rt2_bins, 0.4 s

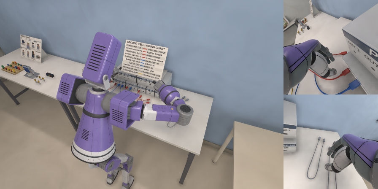R 469 -305 192, 8 6 -100, 78 -62 2, 25, tips 15 26 125, 24 67 125, 7 67 125, -10 40 66. L 561 329 81, 11 0 -99, -11 -99 -1, 23, tips 15 -28 124, 24 -66 126, 6 -66 125, -10 -40 66. Base. Camera -435 -548 1113, 64 34 -69, 45 -89 -3

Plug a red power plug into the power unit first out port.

0 128 128 128 128 128 128 187 128 128 128 128 128 128 128 128 128 128 128 128 139 174 131 129 127 73 194 128 128 128 128 128 128 128 128 128 128 128 128 128 128 128
